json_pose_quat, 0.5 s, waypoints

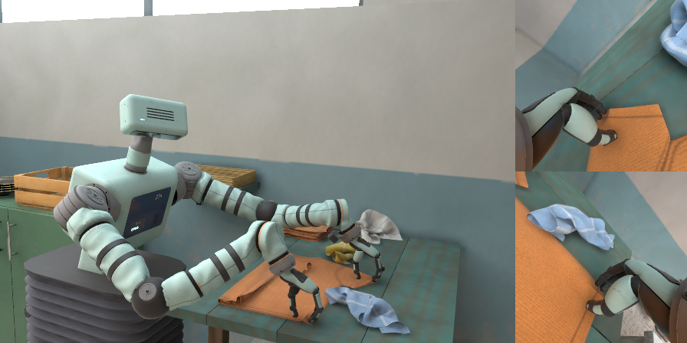R 668 -107 813, 0 0 -100, 100 0 0, 27, tips 12 20 104, 18 59 105, 3 59 105. L 752 203 813, 1 -1 -100, -98 -17 0, 31, tips 12 -17 105, 18 -61 105, 4 -60 105. Base. Camera 985 -1119 1324, -40 90 -16, 91 41 3
{"right": {"position": [0.668, -0.107, 0.813], "rotation": [0.000, -0.706, -0.708, 0.000], "gripper": 0.027, "thumb": [0.012, 0.020, 0.104], "index": [0.018, 0.059, 0.105], "middle": [0.003, 0.059, 0.105]}, "left": {"position": [0.752, 0.203, 0.813], "rotation": [0.001, 0.766, -0.643, 0.004], "gripper": 0.031, "thumb": [0.012, -0.017, 0.105], "index": [0.018, -0.061, 0.105], "middle": [0.004, -0.060, 0.105]}, "base": [0.000, 0.000, 0.000]}

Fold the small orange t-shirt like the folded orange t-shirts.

{"right": {"position": [0.663, -0.107, 0.811], "rotation": [0.001, -0.706, -0.708, 0.001], "gripper": 0.012, "thumb": [0.012, 0.027, 0.104], "index": [0.018, 0.052, 0.105], "middle": [0.003, 0.049, 0.105]}, "left": {"position": [0.747, 0.203, 0.809], "rotation": [0.003, 0.766, -0.643, 0.001], "gripper": 0.014, "thumb": [0.012, -0.026, 0.105], "index": [0.018, -0.052, 0.105], "middle": [0.004, -0.051, 0.105]}}
